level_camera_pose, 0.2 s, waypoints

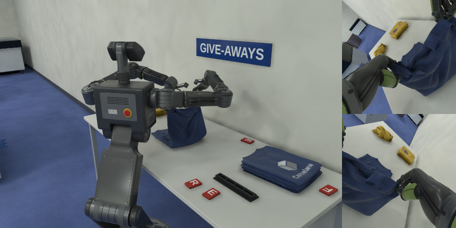R 161 570 1822, 0 100 2, -59 -1 81, 0, tips 14 51 120, 23 60 126, 2 57 125, -12 51 122, -27 53 109. L -27 576 1695, 1 100 0, 28 -1 -96, 0, tips 14 -48 120, 22 -63 126, 3 -63 126, -12 -54 122, -27 -56 109. Base. Camera 828, -1 34 94, 100 3 0
R540643705500600502441499581000t500500500i500500500m500500500r500500500l500500500 L493644674501600500528499404000t500500500i500500500m500500500r500500500l500500500 B500500500

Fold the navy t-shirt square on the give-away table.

R540642706500600502441499581000t507530480i496472487m502488494 Lt506469480i497528488m501516493 B501501500
